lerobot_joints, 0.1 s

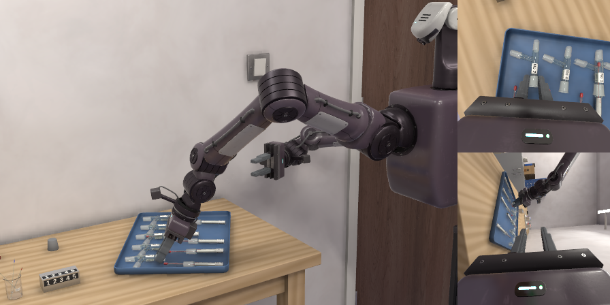R joints 68 -8 -70 43 -43 49 127, 494 294 150, -34 94 0, 0 0 100, 30. L joints 15 118 -53 104 -36 -10 -24, 341 676 19, 24 44 -87, 88 -48 0, 18. Torso joints 641. Camera -916 1176 633, 84 -47 -25, -50 -87 -3
{"right_j1.pos": 67.6, "right_j2.pos": -8.3, "right_j3.pos": -70.5, "right_j4.pos": 43.5, "right_j5.pos": -43.4, "right_j6.pos": 49.5, "right_j7.pos": 126.8, "right_grip.pos": 27, "left_j1.pos": 14.6, "left_j2.pos": 117.5, "left_j3.pos": -53.2, "left_j4.pos": 103.7, "left_j5.pos": -36.4, "left_j6.pos": -9.7, "left_j7.pos": -23.6, "left_grip.pos": 17, "t1.pos": 640.6}

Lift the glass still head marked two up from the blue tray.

{"right_j1.pos": 67.6, "right_j2.pos": -8.2, "right_j3.pos": -70.5, "right_j4.pos": 43.6, "right_j5.pos": -43.4, "right_j6.pos": 49.4, "right_j7.pos": 126.8, "right_grip.pos": 27, "left_j1.pos": 15.0, "left_j2.pos": 118.3, "left_j3.pos": -52.9, "left_j4.pos": 104.1, "left_j5.pos": -36.9, "left_j6.pos": -9.2, "left_j7.pos": -23.4, "left_grip.pos": 0, "t1.pos": 640.7}
